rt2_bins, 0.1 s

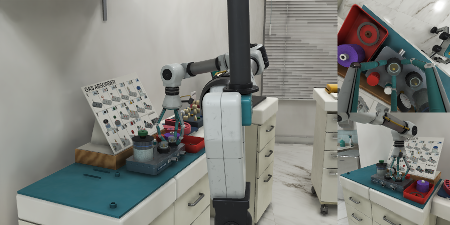R 301 -696 85, 0 0 -100, 13 99 0, 48, tips 0 -30 199, 27 16 199, -27 16 198. Base. Camera -52 1101 665, 20 -95 -24, -98 -20 -1

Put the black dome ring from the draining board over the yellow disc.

0 128 128 128 128 128 87 206 128 128 128 128 128 128 128 128 128 128 128 128
